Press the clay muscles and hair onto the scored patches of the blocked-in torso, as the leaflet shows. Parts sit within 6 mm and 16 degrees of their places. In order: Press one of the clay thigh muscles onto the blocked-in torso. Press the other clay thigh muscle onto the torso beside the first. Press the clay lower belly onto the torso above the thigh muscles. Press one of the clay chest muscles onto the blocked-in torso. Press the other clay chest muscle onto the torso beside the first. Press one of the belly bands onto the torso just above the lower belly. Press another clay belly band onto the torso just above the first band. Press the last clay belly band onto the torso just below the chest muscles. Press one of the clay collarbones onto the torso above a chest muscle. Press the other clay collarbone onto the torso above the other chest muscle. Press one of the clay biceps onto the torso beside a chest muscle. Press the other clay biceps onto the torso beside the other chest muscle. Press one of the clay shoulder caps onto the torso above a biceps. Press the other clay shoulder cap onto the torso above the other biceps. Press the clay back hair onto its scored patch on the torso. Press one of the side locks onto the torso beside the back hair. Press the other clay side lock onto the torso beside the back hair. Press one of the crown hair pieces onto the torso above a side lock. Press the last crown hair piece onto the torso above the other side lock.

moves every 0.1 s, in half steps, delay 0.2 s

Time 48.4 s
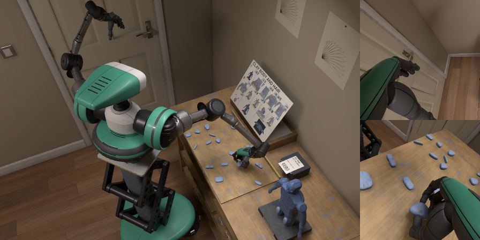C547 R548893520487598486435502576013t517526606i518565608m507544565r490542558l479541552e514801539 L388750646499600500454499411096t515512623i521394624m504394625r487393622l472396602e327768610

R505406437502456467500t500504498i501494498m500501498r500500499l500500499
R504400426497452470500i501493497r500501498
R505402420494450471500t500505498l500501499
R507408414492448472500m500500499
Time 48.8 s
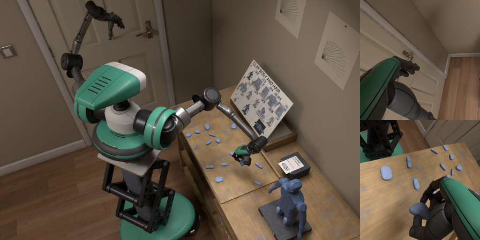C547 R551875509513599490419517556013t517527607i517565608m507545564r490542558l479541552e509790547 L388750646499600500454499411096t515512623i521394624m504394625r487393622l472396602e327768610

R510412411491448474500e491486508
R514418404494448473500
R518426399496448472500
R523438390502450467500
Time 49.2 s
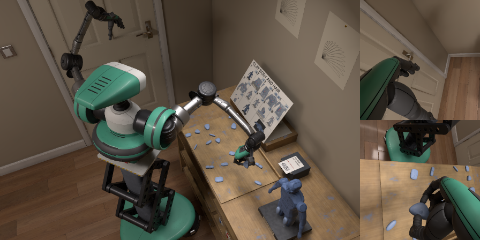C547 R553856492536593495410536523013t517527607i517565608m507545563r490543556l478542551e506783551 L388750646499600500454499411096t515512623i521394624m504394625r487393622l472396602e327768610

R528452387508454461500
R533474385514460454500
R537496386518468449500
R539522391521480444500
